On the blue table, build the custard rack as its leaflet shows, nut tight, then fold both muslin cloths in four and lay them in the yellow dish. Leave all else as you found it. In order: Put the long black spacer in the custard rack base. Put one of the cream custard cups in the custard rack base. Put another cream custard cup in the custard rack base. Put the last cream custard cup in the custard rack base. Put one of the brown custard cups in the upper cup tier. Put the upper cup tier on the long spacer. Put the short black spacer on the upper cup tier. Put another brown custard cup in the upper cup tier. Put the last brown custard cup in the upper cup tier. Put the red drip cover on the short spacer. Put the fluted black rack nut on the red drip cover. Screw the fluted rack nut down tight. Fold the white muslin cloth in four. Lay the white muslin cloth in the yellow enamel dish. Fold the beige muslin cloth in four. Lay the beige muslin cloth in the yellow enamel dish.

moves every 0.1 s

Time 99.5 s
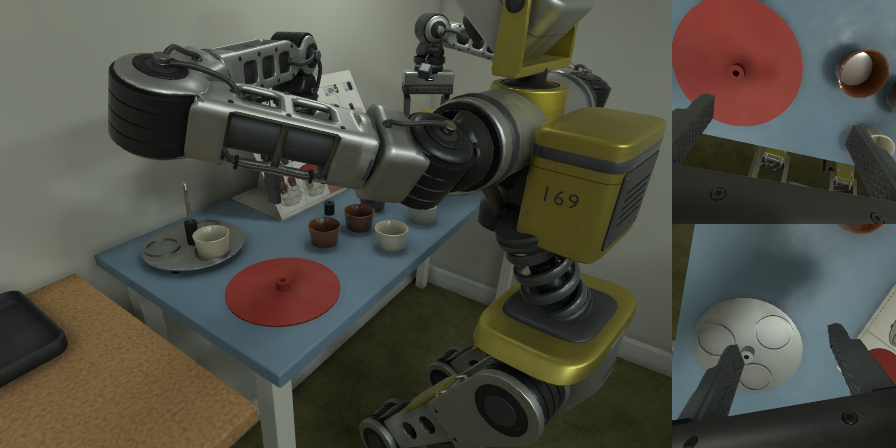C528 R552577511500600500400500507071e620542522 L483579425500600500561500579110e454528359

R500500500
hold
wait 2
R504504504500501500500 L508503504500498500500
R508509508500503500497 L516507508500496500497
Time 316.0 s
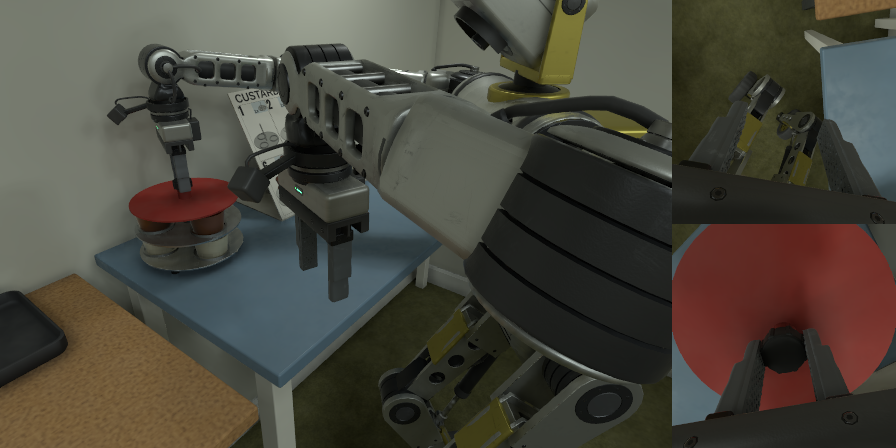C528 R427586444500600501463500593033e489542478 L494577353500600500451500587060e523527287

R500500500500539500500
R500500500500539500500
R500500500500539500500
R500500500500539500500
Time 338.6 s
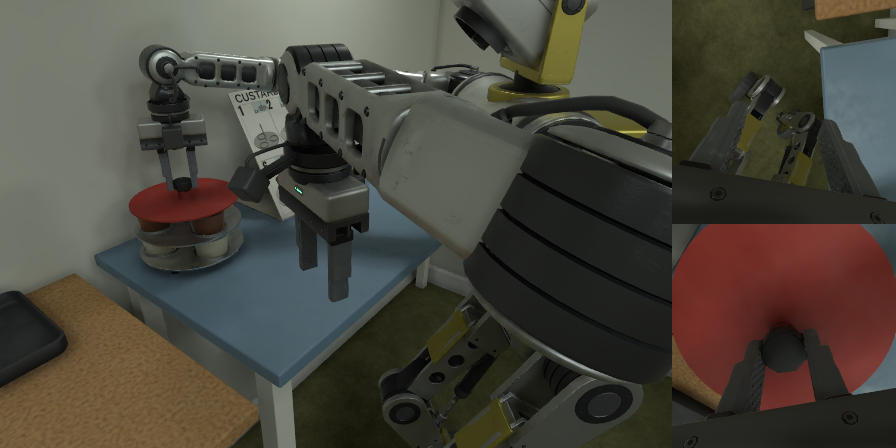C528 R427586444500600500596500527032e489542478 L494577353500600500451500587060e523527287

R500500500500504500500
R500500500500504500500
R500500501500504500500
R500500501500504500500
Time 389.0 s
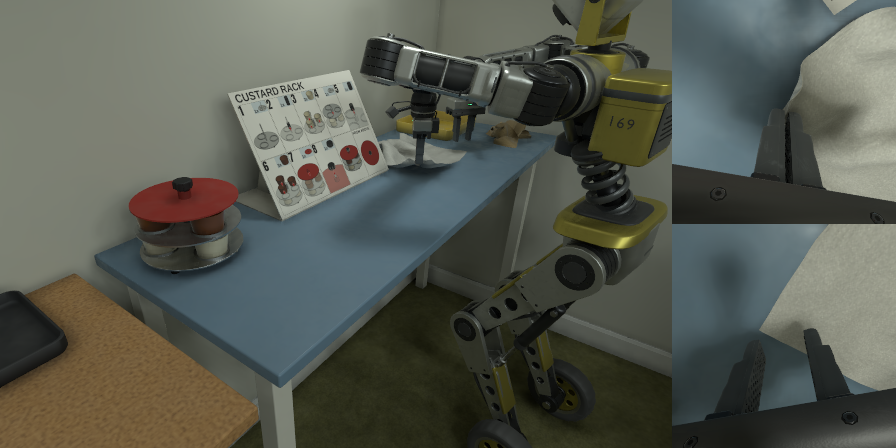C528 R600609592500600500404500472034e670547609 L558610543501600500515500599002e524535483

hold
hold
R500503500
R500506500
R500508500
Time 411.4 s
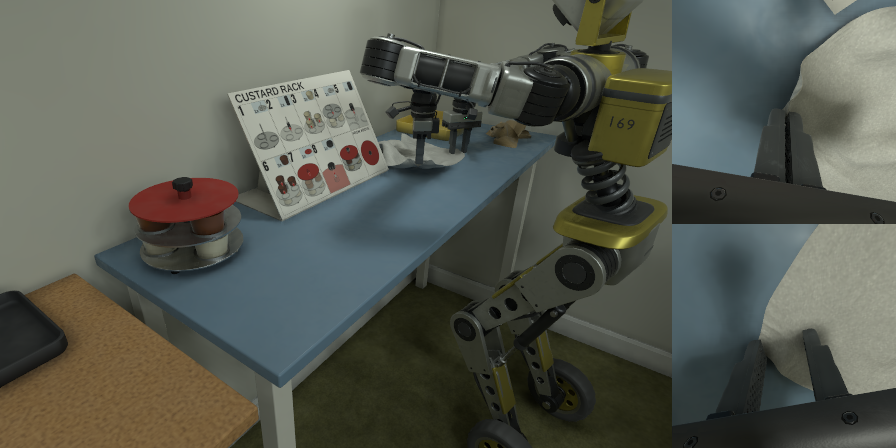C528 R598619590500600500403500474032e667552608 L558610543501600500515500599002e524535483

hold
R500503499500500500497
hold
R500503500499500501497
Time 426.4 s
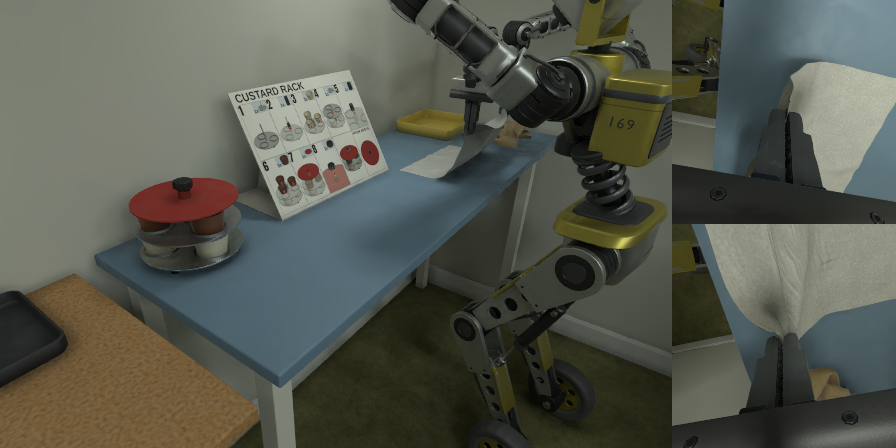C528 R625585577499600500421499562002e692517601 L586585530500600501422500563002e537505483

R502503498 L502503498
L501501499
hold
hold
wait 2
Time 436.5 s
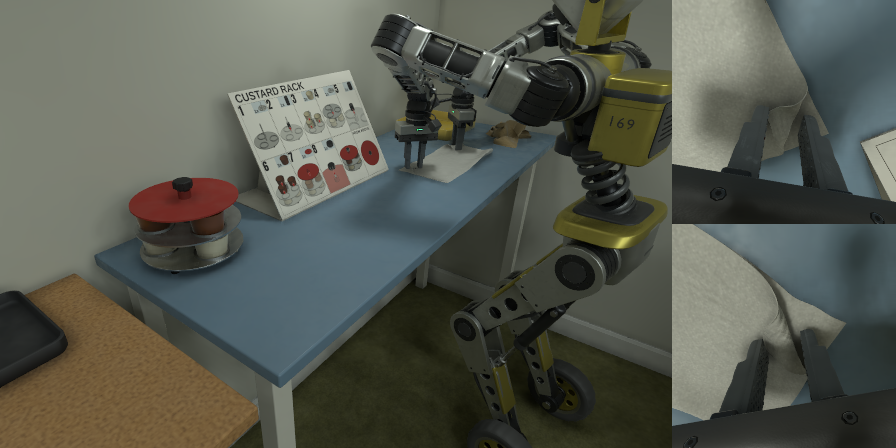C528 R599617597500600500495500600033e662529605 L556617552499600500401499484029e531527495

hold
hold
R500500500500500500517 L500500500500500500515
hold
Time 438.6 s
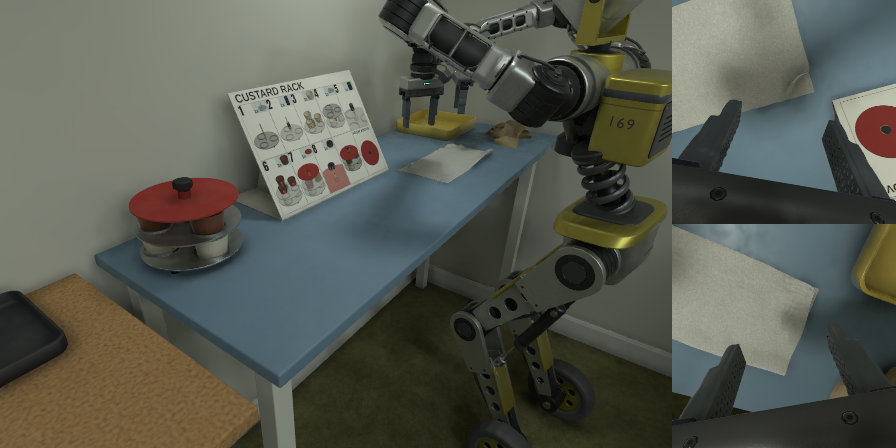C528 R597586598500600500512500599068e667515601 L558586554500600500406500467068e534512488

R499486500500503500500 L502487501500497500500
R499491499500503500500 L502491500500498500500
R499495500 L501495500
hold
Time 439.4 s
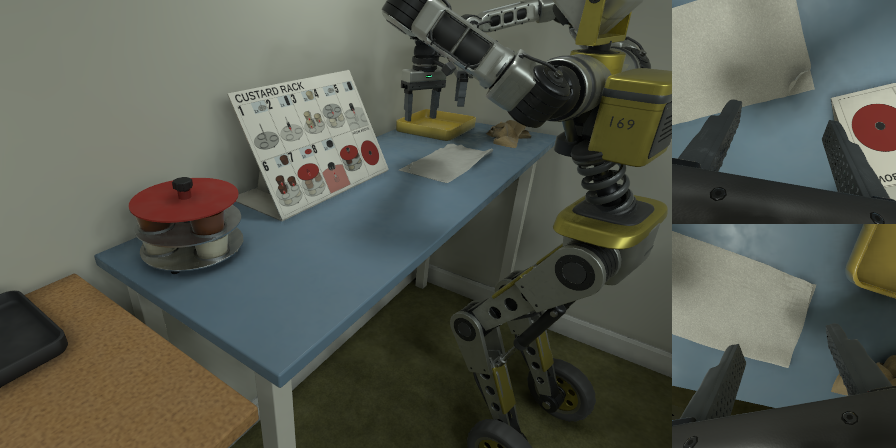C528 R596582597500600500516500599068e667513599 L559584554500600500406500465054e535511488

L503519501500505500500
L504523500500506500486
L505524500500507500500
L504524500500507500487
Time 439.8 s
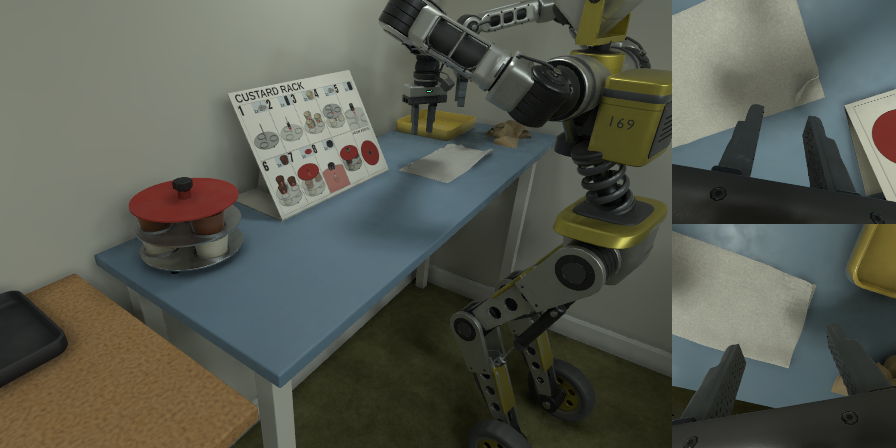C528 R596582597500600500516500599068e667513599 L561593554500600500403500474022e534515491

L504524500500506500500
L505524500500506500487
L505524500500507500500
L504525500500506500493e501508509
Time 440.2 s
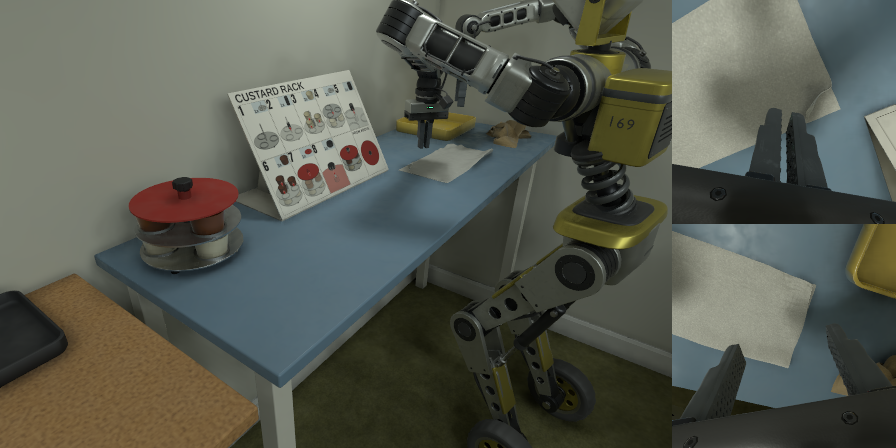C528 R596582597500600500516500599068e667513599 L563604554500600500401500484000e533520495

L503525500500505500500
L503524500500504500500
L501521500
L500518500
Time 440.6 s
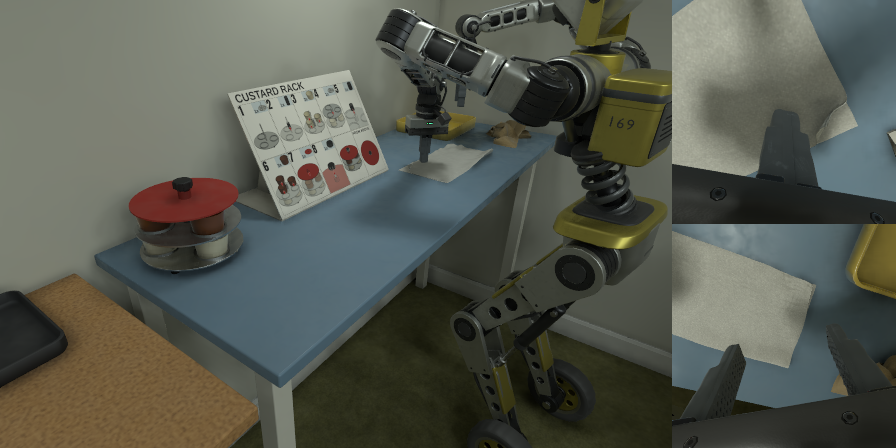C528 R596582597500600500516500599068e667513599 L563614554500600500401500489000e534524499

L500514500
L500510500
L500505500
hold
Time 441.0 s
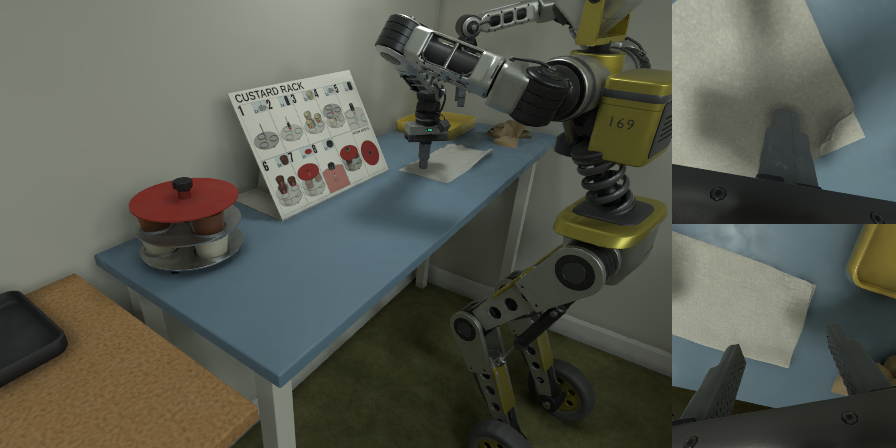C528 R596582597500600500516500599068e667513599 L563618554500600500401500489000e533527500

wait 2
L498500500
L497500500
L496500499
L495499499
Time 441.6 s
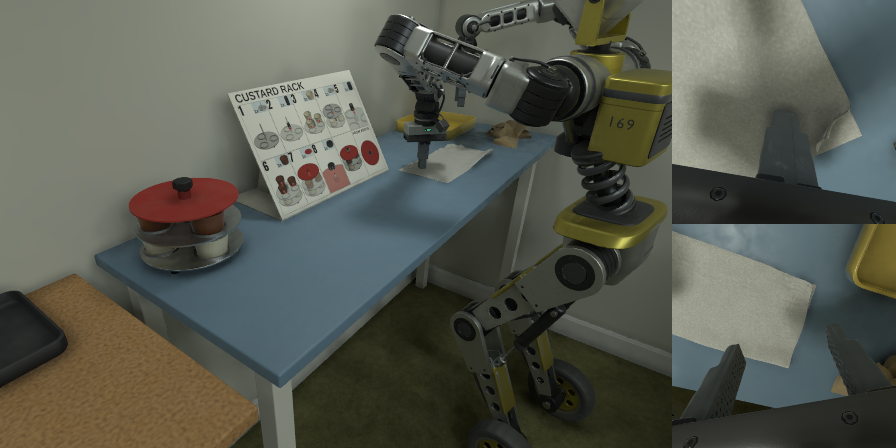C528 R596582598500600500516500599068e667513599 L562618554500600500401500489000e533527499

L494499499
L494500499500501500500
L494500499
L495500500
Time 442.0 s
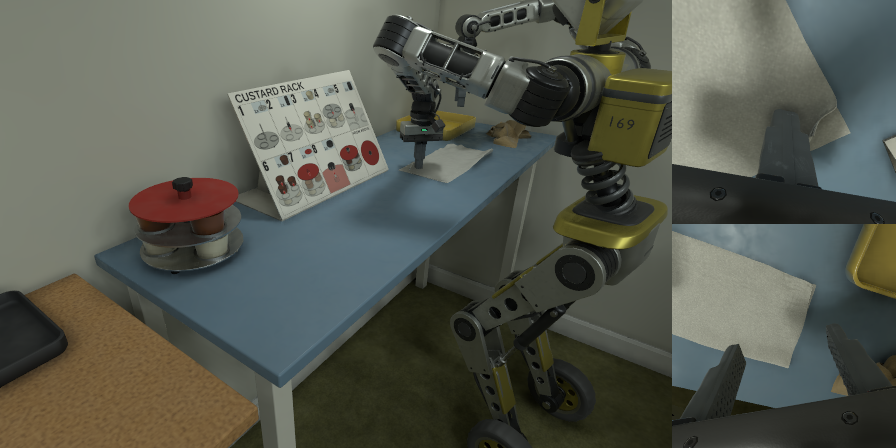C528 R596582597500600500516500599068e667513599 L560618554500600500401500489000e532527498

L495500500
L494500499
L494500499
L495500500
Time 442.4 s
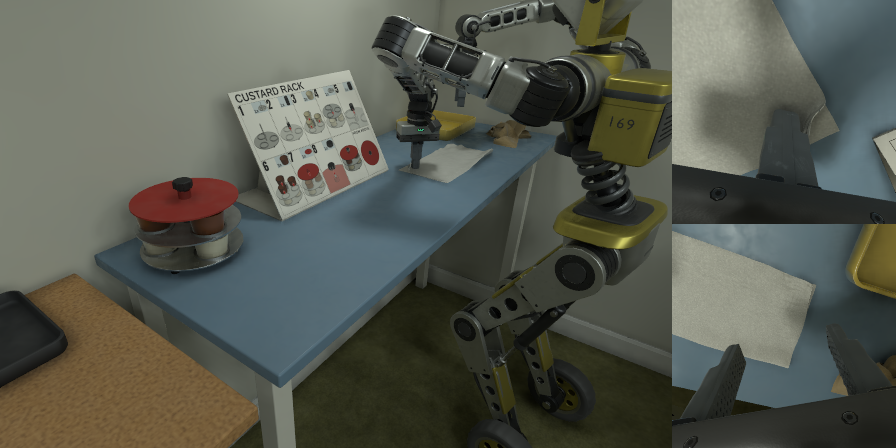C528 R596582597500600500516500599068e667513599 L558618554500600500401500489000e531527497

L495499500
L494499499
L494499499
L495500499
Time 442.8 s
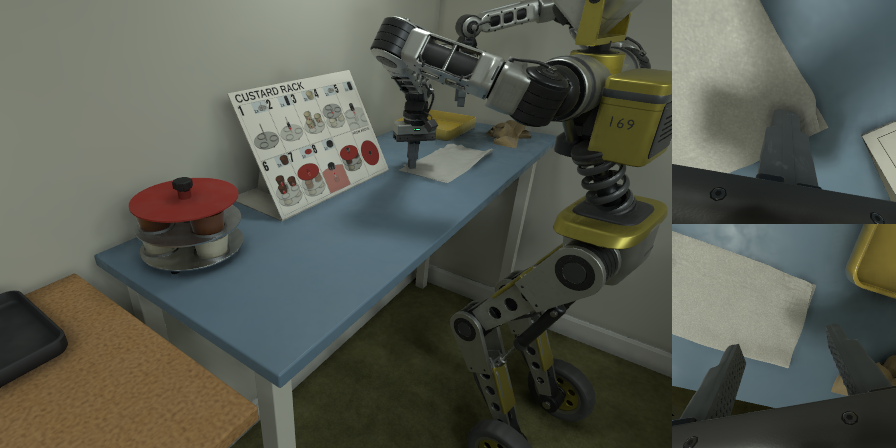C528 R596582597500600500516500599068e667513599 L555617553500600500401500489000e530528495

L495500500
L494500500
L494499499
L495499499
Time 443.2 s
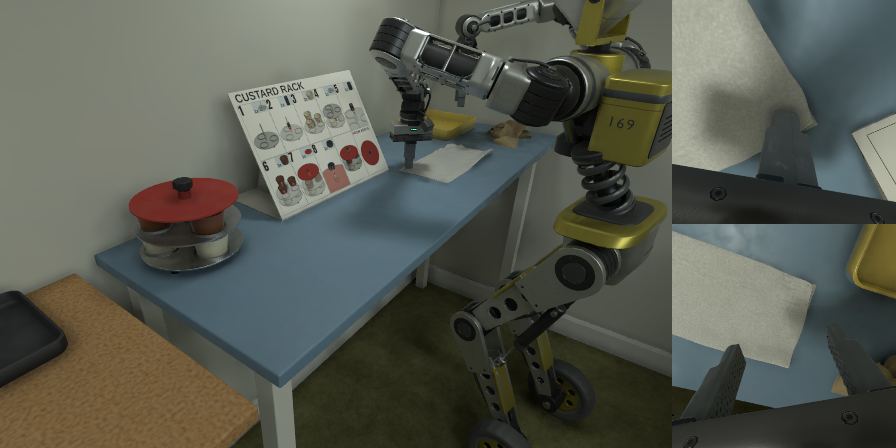C528 R596582598500600500516500599068e667513599 L552617553500600500401500489000e530528494

L495499500
L496499500
L497500499
L498500499
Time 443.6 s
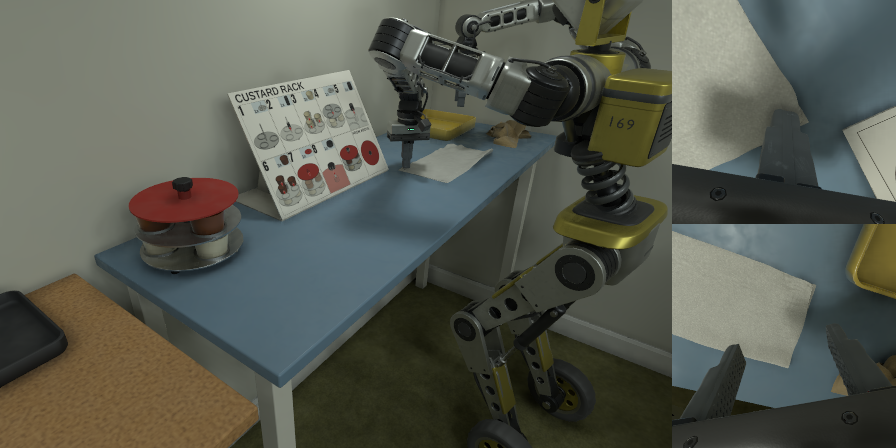C528 R596582597500600500516500599068e667513599 L551617553500600500401500489000e529528493

L499500500
hold
hold
R498501495500502500503 L500493500
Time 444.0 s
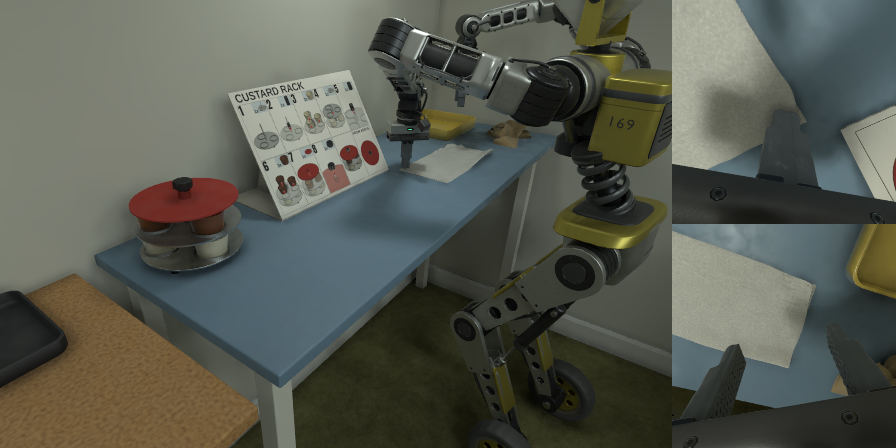C528 R596582597500600500516500599068e667513599 L550617553500600500401500489000e529528493

R496502490500506500505 L499486499
R495503486500509500500 L499480498501500500500
R494504484500510500500 L499476497501499500514
R493505482500510500500 L498475493500496500500
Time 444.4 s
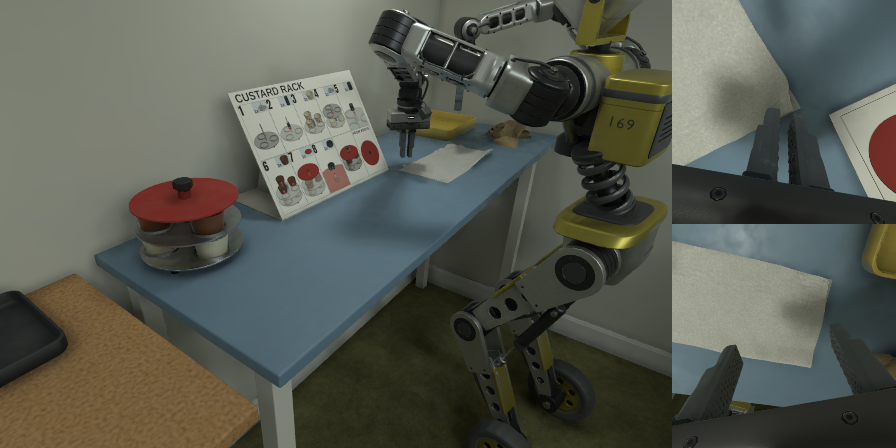C528 R594583591500600500529500596073e664512598 L550607552500600501401500488014e529524490

R492504482500511500504 L497478488500492500521e501483485
R492504482499511500500 L497480485500490500500e500485482
R493504482499510500500 L498480483500489500516
R493504482500510500500 L498481482500488500500
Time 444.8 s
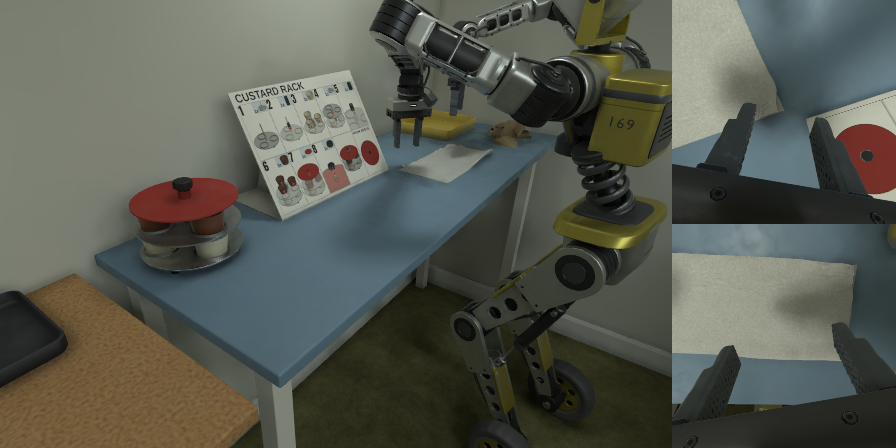C528 R590585583500600500544500590077e659511596 L549598545500600501404500473046e529518481

R493504482500511500504 L497481482499488500516
R493504483500511500500 L497481483499489500500
R493504483500510500500 L497482483500489500512
R493503484500509500500 L497484484500490499500
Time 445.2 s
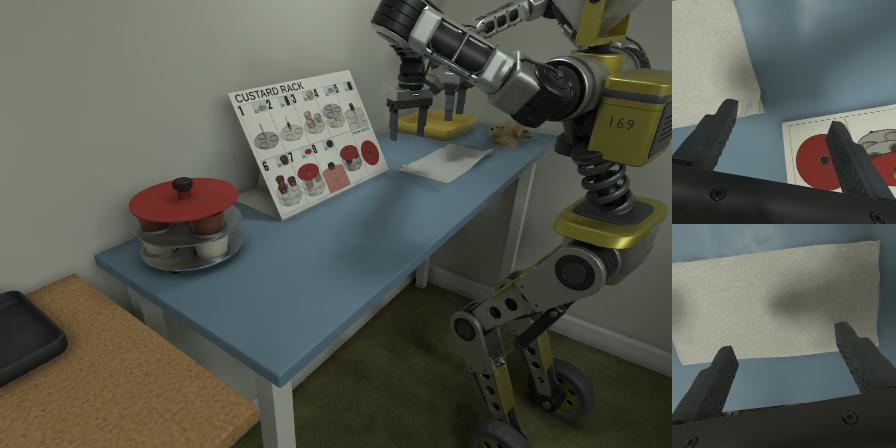C528 R587587575500600500558500581081e654509593 L547590537500600501410500456074e528514472

R494503486500508500503 L498486486500492499506
R495503490500506500500 L499489490500494500500
R497502494500505500500 L499492493499495500500
R499501497
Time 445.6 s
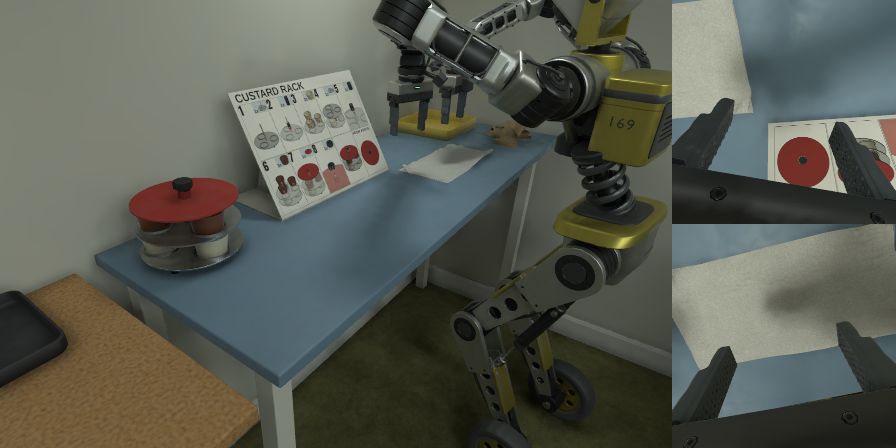C528 R585588571500600500565500576084e650508591 L547586533500600500414501448080e529513466

L499499499
hold
hold
R500503500e499498498
R500507500500500500497
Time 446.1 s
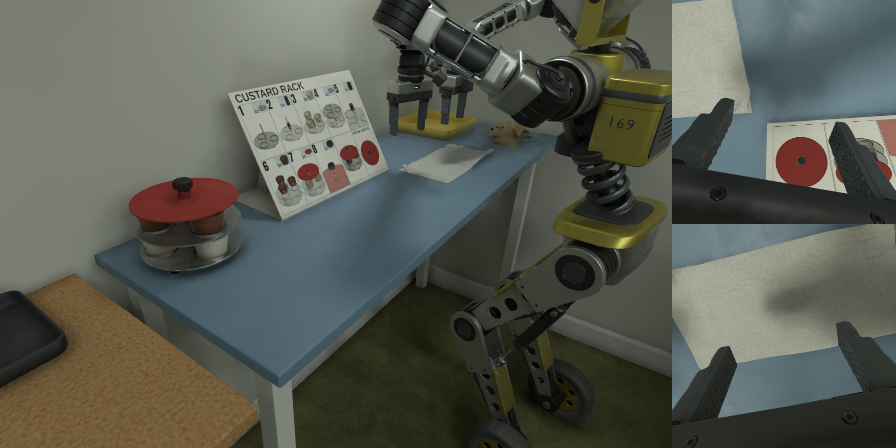C528 R585588571500600500565500576084e650508590 L547586533500600500414500448080e529513465

R500511499
R500514499
R500515499
R500514499
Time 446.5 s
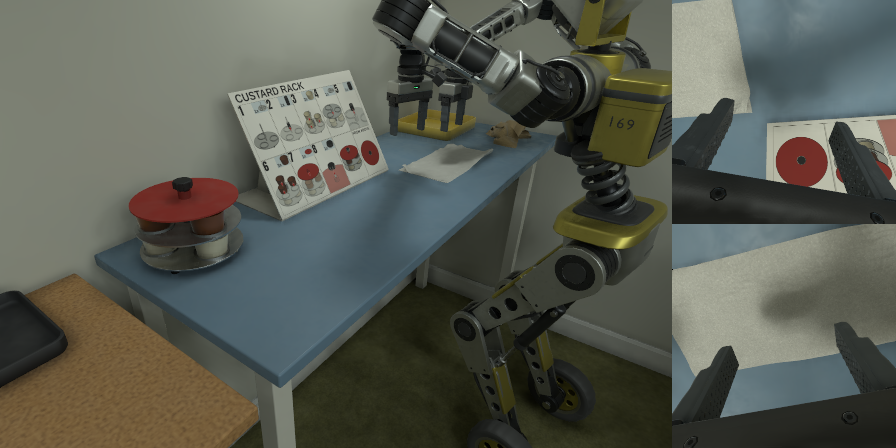C528 R585594571500600500565500576081e648510591 L547586533500600500414500448080e529513465

R500514500
R500514500500500500496
R500514499
R500514499500499500497
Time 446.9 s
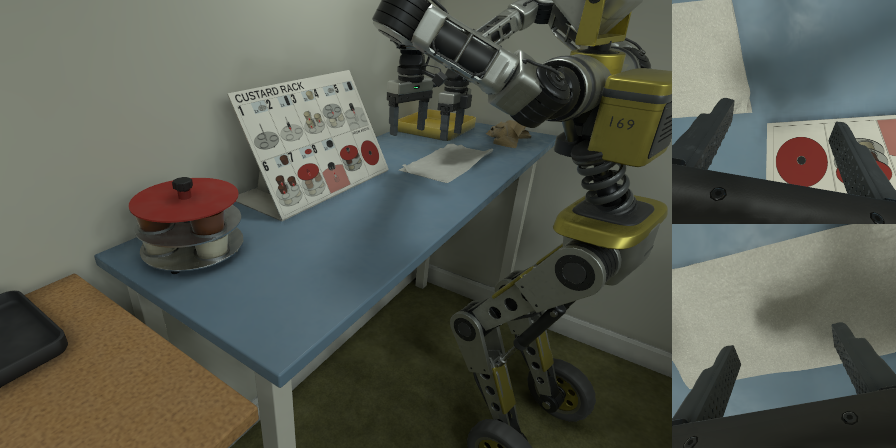C528 R585600571500600500565500576077e646512591 L547586533500600500414500448080e529513465

R500514499
R500515499
R500515499
R500514500500500500497
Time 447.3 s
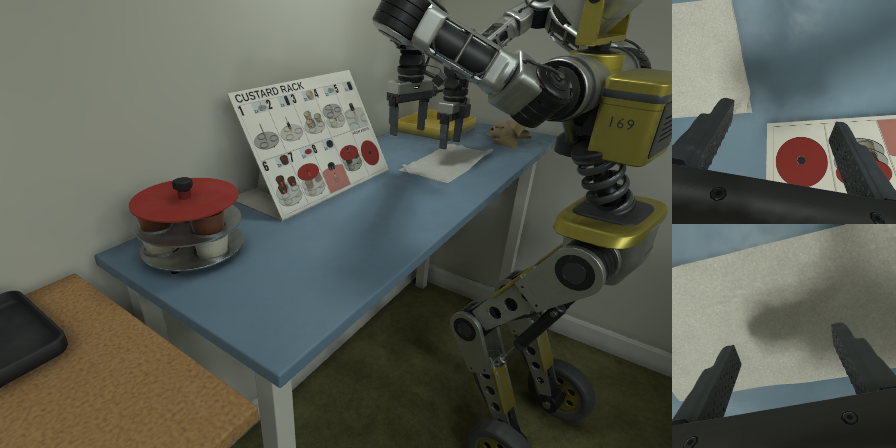C528 R585607570501600500565500576077e643515592 L547586533500600500414500448080e529513465

R500514500
R500513500
R500512499
R500511499
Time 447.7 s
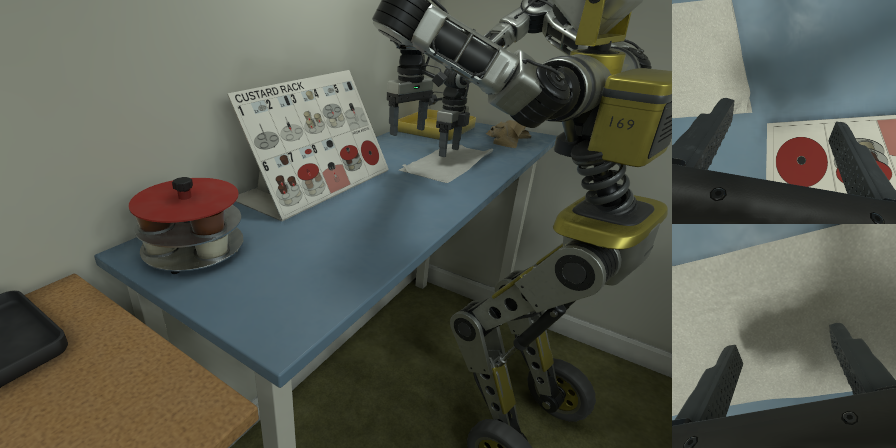C528 R585613570501600500564500576074e641518592 L547586533500600500414500448080e529513465

R500508500
R500506500
hold
hold
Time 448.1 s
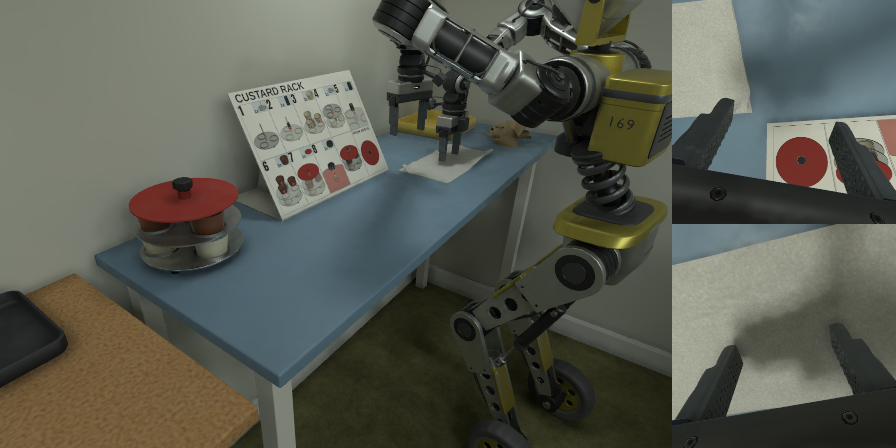C528 R585616570501600500565500576074e640520592 L547586533500600500414500448080e529513465

hold
R500500500
R500501500
R500503500500500501500
R499504500
R500504500
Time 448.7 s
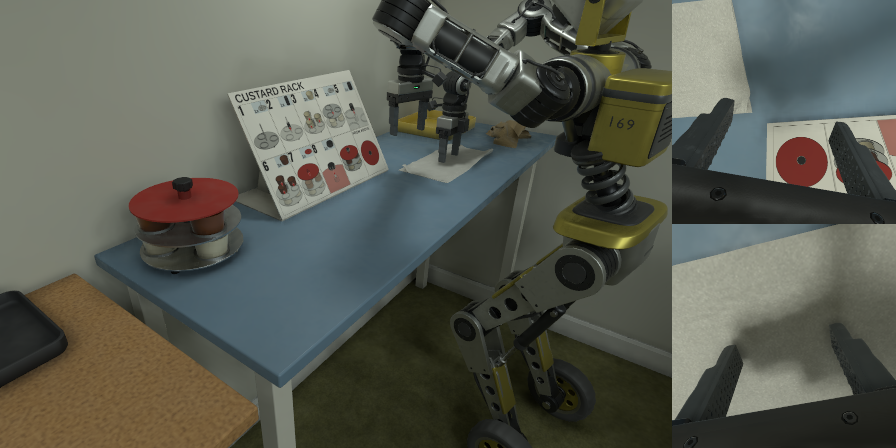C528 R585616570500600500564500576074e640520592 L547586533500600500414500448080e529513465

R500505500
R500505500
R500504500
R500504500
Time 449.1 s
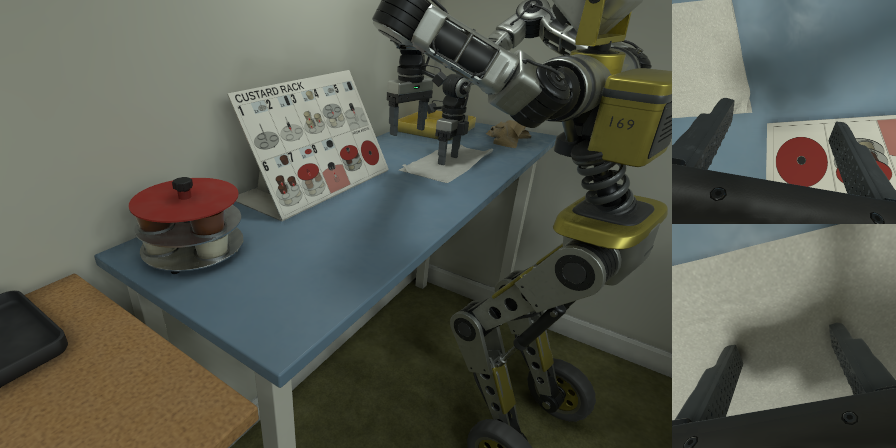C528 R585618570500600500564500576074e639521592 L547586533500600500414500448080e529513465

R500504500
R500500500500500500497
R500500500500500500496
hold
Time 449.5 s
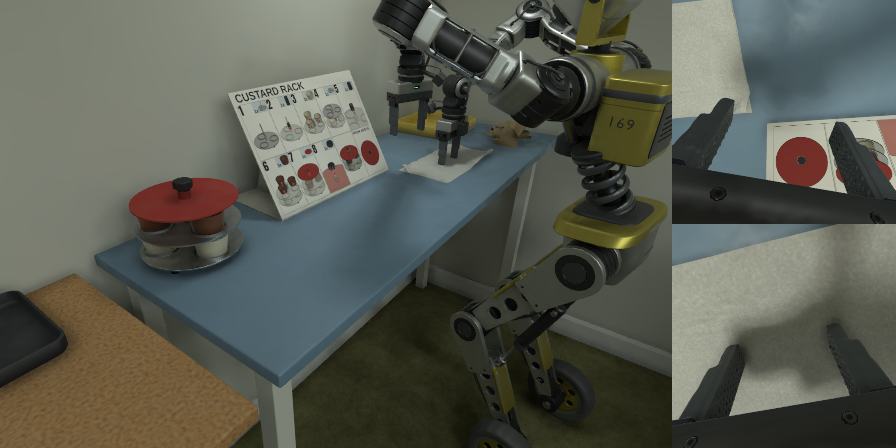C528 R585619570500600500565500576070e639521592 L547586533500600500414500448080e529513465

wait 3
R500500500500500500503
R500501500
R500502500
R500503500
R500504500
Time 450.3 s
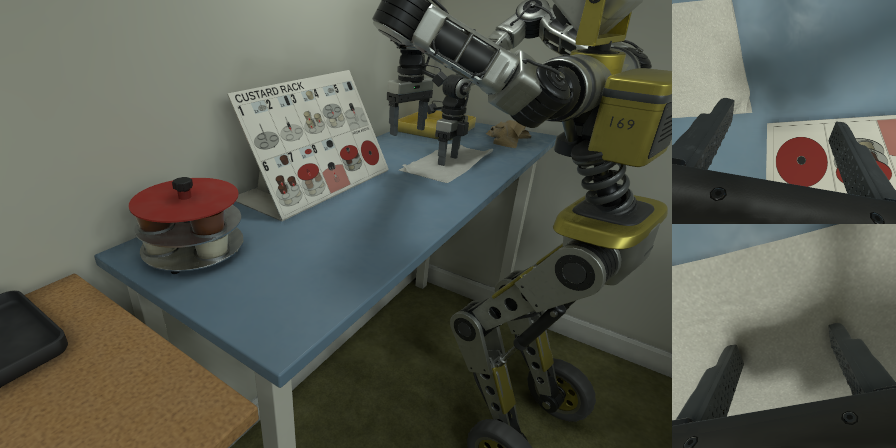C528 R585619570500600500565500576072e639521592 L547585533500600500414500448080e529513465

hold
R500503500500500500496
hold
hold
hold
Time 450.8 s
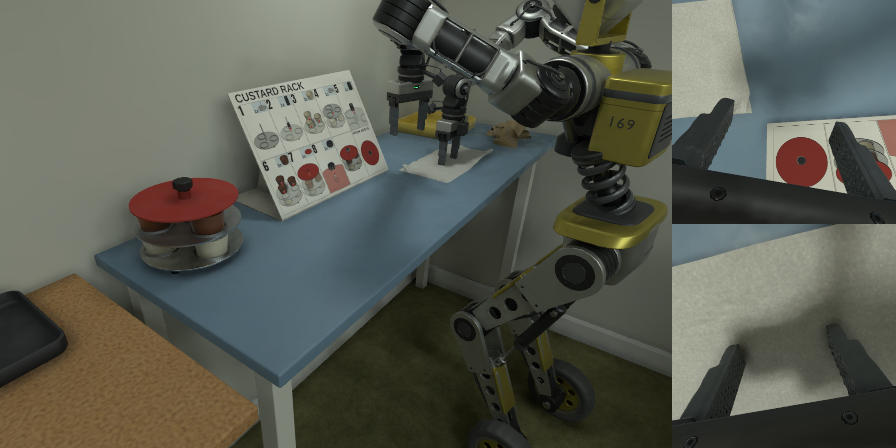C528 R585619570499600500565500576069e639521592 L547586533500600500414500448080e529513465

R500503500500500500496
hold
R501503500500500500497
hold
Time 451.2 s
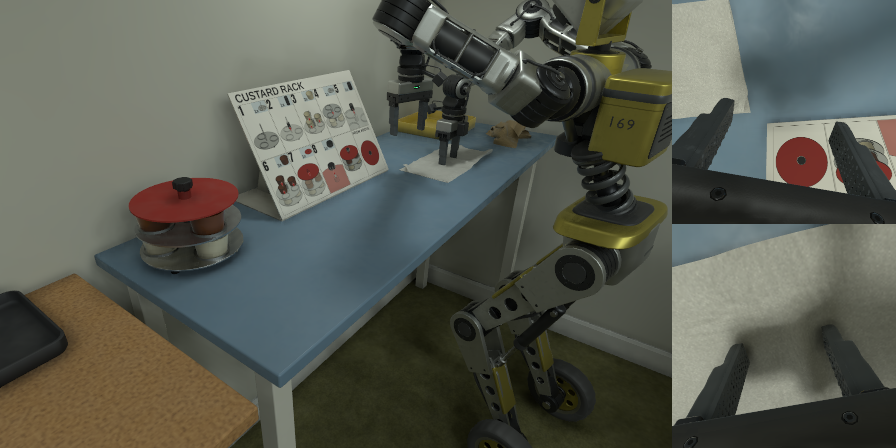C528 R585619570499600500565500576062e639521592 L547586533500600500414500448080e529513465

R501504500500500500497
hold
R500503500499500499497
hold
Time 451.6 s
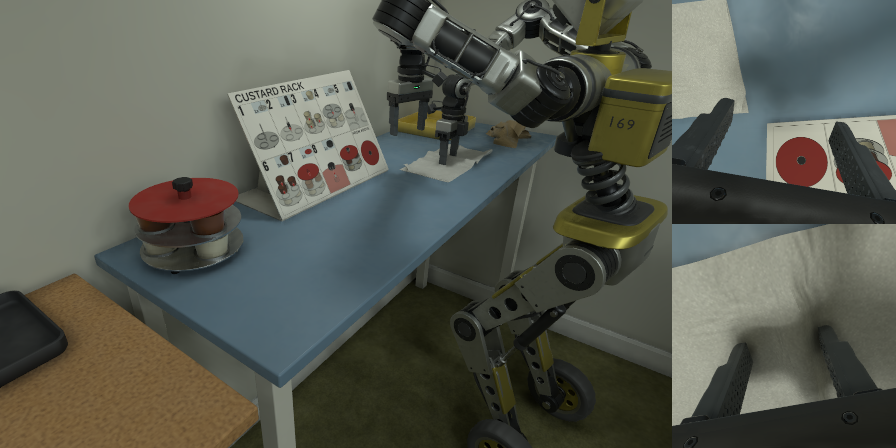C528 R585619570500600500565500576056e639521592 L547586533500600500414500448080e529513465

R501503500500500500497
hold
R500503500500500500497
hold
